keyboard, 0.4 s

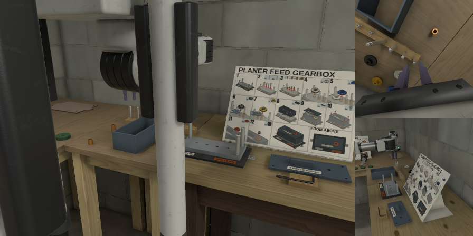R -208 274 1146, 0 100 0, -94 0 -34, 26. Base. Camera 399, 0 31 95, 100 1 0

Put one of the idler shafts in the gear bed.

> d3 f5 w2
